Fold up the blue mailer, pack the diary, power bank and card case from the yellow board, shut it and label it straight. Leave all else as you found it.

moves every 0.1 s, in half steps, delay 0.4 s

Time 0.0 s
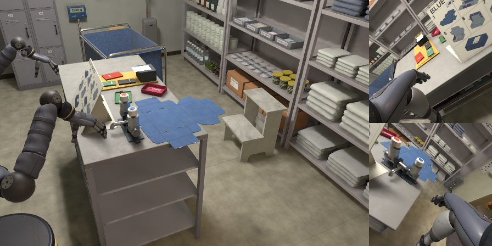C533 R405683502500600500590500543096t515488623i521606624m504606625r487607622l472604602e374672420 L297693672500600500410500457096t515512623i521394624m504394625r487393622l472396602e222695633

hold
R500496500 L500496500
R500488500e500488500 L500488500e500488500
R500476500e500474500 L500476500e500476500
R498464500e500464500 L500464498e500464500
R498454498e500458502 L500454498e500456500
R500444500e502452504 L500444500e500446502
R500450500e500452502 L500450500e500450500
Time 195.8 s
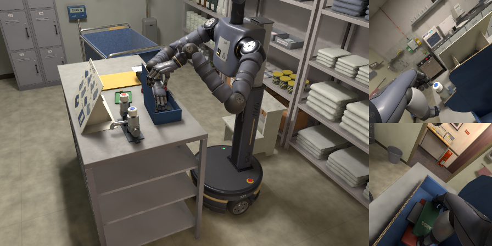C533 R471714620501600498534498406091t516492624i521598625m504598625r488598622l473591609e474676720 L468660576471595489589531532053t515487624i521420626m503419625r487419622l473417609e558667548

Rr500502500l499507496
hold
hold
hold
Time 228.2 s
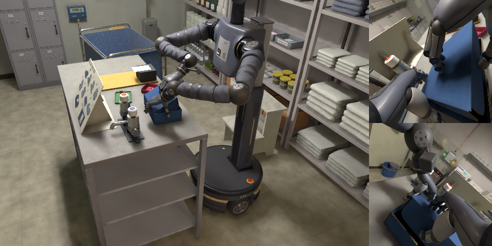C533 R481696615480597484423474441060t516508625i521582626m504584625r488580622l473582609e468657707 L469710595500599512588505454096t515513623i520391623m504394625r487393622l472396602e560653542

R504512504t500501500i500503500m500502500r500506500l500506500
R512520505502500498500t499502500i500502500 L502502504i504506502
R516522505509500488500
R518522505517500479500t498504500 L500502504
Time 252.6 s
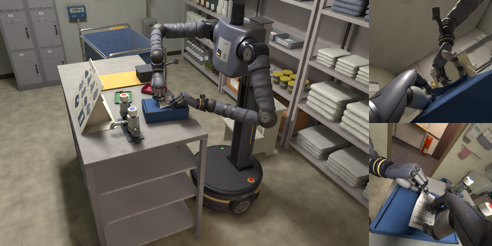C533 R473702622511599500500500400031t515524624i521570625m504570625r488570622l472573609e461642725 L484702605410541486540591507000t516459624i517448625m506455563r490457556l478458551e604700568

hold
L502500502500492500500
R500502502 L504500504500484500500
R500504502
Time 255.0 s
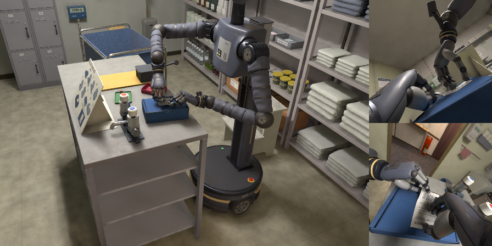C533 R473703622510599499500499400030t515524624i521570625m504569625r488570622l472573609e461643725 L484701605412541474539591512000t516464624i517445625m506455563r490457556l478458551e603705575

Rm500503501 L504494500t498504500i499498501m500499504l500500503
Rt501497500 L504496500t498502500m500500502r500500502l500500502
L502496500m500500502r500500502
Rt500497500 L502498500t498499500m500500502
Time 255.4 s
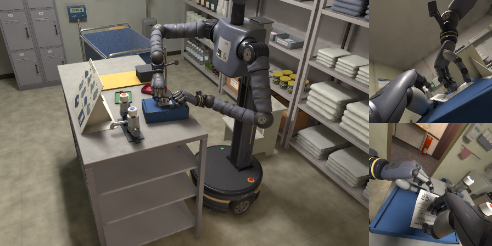C533 R473703622510599500500500400030t515524625i521570625m504569626r488570622l472573609e461643725 L484700605412540474539591512012t516474624i516436625m506457570r490460562l479460556e602705575

Lt499497500m500500502r500500502l500500501
Rm500504501 Lt500496500m500500502r500500502
Lt501496500
Rt500497500 Ll501501501
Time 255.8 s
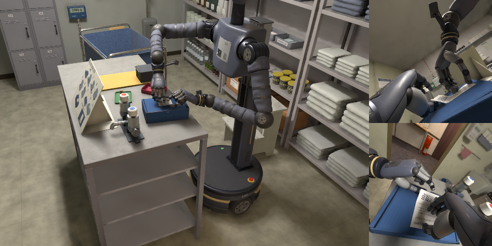C533 R473703622510600500500500400030t515524624i521570625m504569625r488570622l472573609e461643725 L484699605412540474539591512015t514476624i515435626m506456572r490460564l478460558e602704574

hold
Rt500496501 L498502500
L496502500
hold
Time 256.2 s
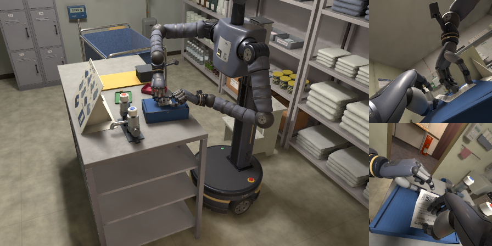C533 R473703622510599500500500400030t515524624i521570625m504570625r488570622l472573609e461643725 L484699605412541474539591512011t515471624i515435626m506456574r490460566l478460559e603704574

hold
hold
L502500494
Rt500495501 L503500488
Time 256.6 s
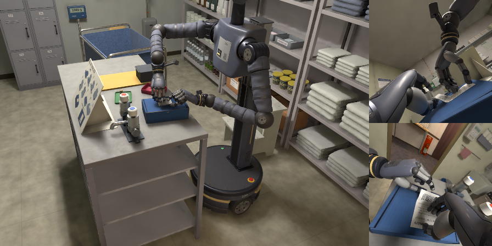C533 R473703622510599500500500400030t515524624i521570625m504570625r488570622l472573609e461643725 L484699605412541474539591512010t515471624i515435626m506456574r490460566l479461560e602704574

L505500484
L507498482e509480482
L513496471e517472471
L522490459e526466465
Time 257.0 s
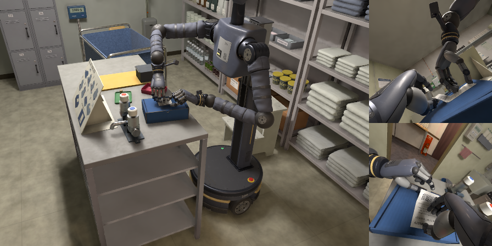C533 R473703622510599500500500400030t515524624i521570625m504570625r488570622l472573609e461643725 L484699604412541474539591512010t515471624i515435626m506456574r490460566l479461560e603704574

Rt500495501 L538476446
L551460442
L556456447
Rt500495501 L548460458
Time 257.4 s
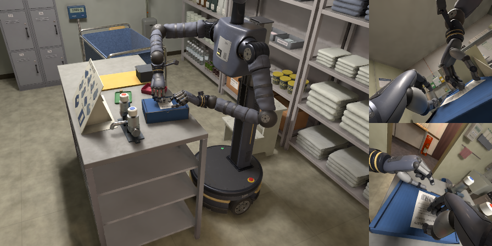C533 R473703622510599500500500400031t515524624i521570625m504570625r488570622l472573609e461643725 L488698598412541474539591512010t515471624i515435626m506456574r490460566l479461560e607698568

Rt500495501 L527474475
hold
hold
hold
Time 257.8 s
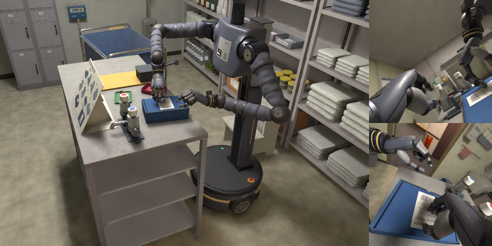C533 R473703622510599500500500400031t515524624i521570625m504570625r488570622l472573609e461643725 L499689587412541474539591512010t515471624i515435626m506456574r490460566l479461560e617684557

R502504500t500494501m500502501 Lt500504500i500496499
R504496494 Lt500513500i500488499
R509494476 Lt500521501i500480500
R512494455t500502499m501500500 Lt500522500i500478500
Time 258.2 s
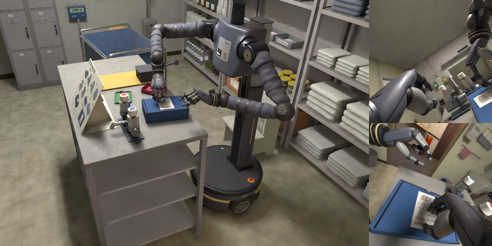C533 R473703622510599500500500400031t515524624i521570625m504571625r488570622l472573609e461643725 L500688586412541474539591512010t515471624i515435626m506456574r490460566l479461560e618682556

R515498443t500504499m500498499e501498442
R515502445t500504499e503498442
R508506464t500503500
R503512486
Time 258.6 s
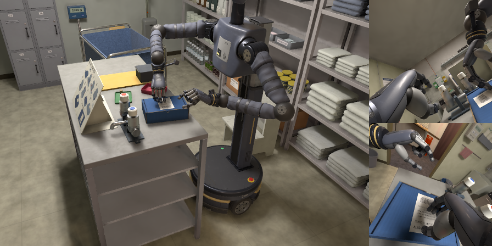C533 R475702617511599500500500400037t515519625i521570625m504572626r488570622l472573609e461643720 L500688586413541474539591512038t515489625i515416626m506456574r490460566l479461560e618682556

R500512498t500501500
R500510500
hold
hold
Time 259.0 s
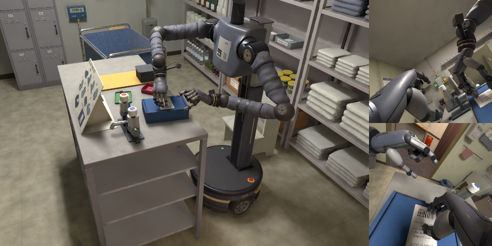C533 R477704609511599500500500400032t515523625i521570625m504570625r488570622l472573609e462643712 L500688586412541474539591512049t515497624i515409625m506456574r490460566l479461560e618682556

R500510500
hold
R500506500t500496500i500505500m500505500r500505500l500504500
R500484502t500486500i500513500m500513500r500513500l500513500
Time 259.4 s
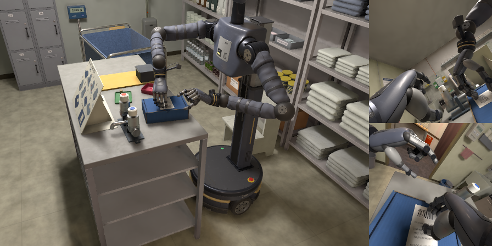C533 R477704609511599500500500400032t515523624i521570625m504570625r488570622l472573609e462643712 L500688586412541474539591512049t515497624i515409625m506456574r490460566l479461560e618682556

R500460508t500475499i500520500m500523500r500515501l500519499
R500448538t500481500m500518500r500515500
R501454570t500491500m500509500r500510500
R502462590t500500501l500502499e498472588
R502466594500500500500t500502500m500499500
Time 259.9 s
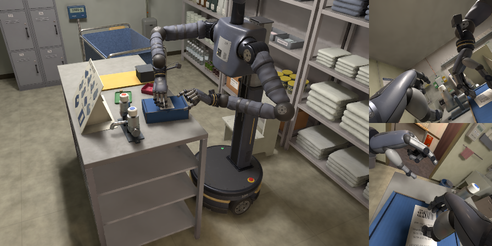C533 R477700609511599500500500400056t515511625i521582626m504582625r488581622l472585610e462642712 L500688586413541474539591512049t515497624i515409625m506456574r490460566l479461560e618682556

R500468590
R502470586
R502468588
R502468592
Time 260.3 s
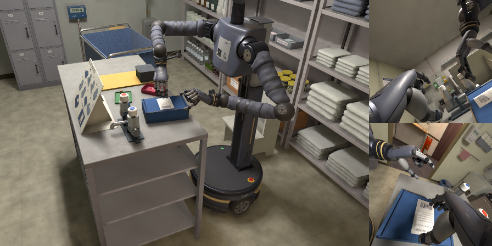C533 R477691627510599500499500400074t515502625i521591625m504591625r488591622l472592608e461636730 L500688586412541474539591512049t515497624i515409625m506456574r490460566l479461560e618682556

R500470590e534484589 Le500502500
R502470584
R501476570
R500480554
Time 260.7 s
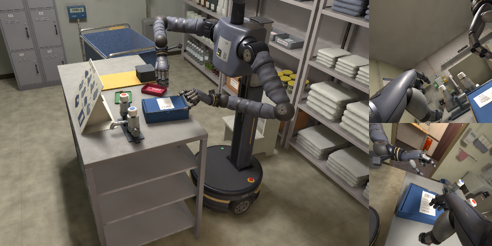C533 R477684646510599500499500400073t515503624i521591625m504591625r488591622l472593608e466634750 L500688586412541474539591512049t515497624i515409625m506456574r490460566l479461560e618682556

R501490530
hold
hold
hold
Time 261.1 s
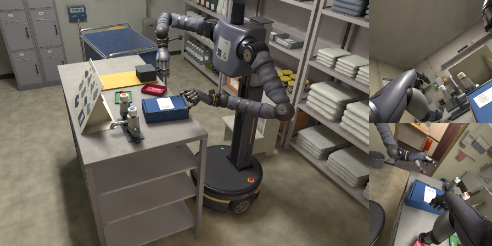C533 R478679661510599500500500400073t515503624i521591625m504591625r488591622l472593608e474632765 L500688586412541474539591512049t515497624i515409625m506456574r490460566l479461560e618682556

hold
hold
hold
hold
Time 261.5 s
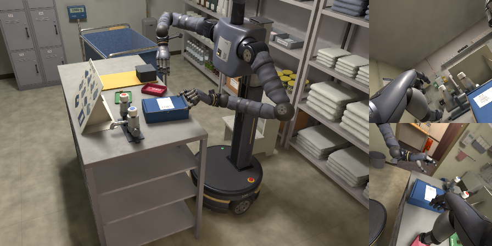C533 R478679662510599500500500400073t515503624i521591625m504591625r488591622l472593608e474632766 L500688586412541474539591512049t515497624i515409625m506456574r490460566l479461560e618682556

hold
hold
hold
hold
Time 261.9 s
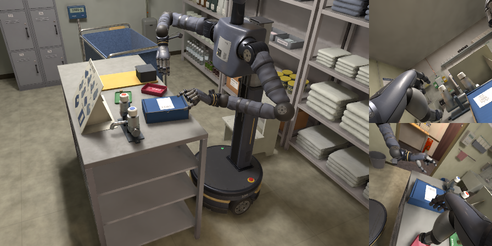C533 R478679662510599500500500400073t515503624i521591625m504591625r488591622l472593608e474632766 L500688586412541474539591512049t515497624i515409625m506456574r490460566l479461560e618682556

hold
hold
hold
hold
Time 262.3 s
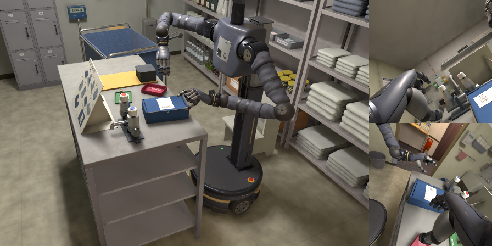C533 R478679662510599500500500400073t515503624i521591625m504591625r488591622l472593608e474632766 L500688586412541474539591512049t515497624i515409625m506456574r490460566l479461560e618682556

done
